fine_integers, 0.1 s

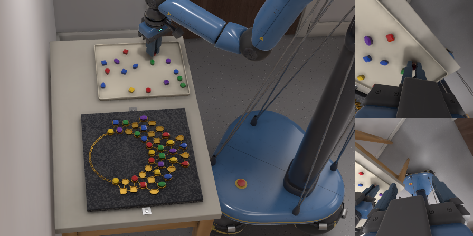R 532 11 141, 0 0 -100, 0 -100 0, 94. L 477 215 27, 0 0 -100, -37 -93 0, 12. Base. Camera -69 1438 1387, 21 -58 -79, -90 -44 9
53188,1126,14105,31413,-1,-8,9400,47732,21514,2686,30833,-5930,-4,1228,0,0,0

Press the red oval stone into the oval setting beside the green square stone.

53190,1123,14105,31414,0,-4,9400,47188,22273,4353,30883,-5660,-8,0,0,4,0
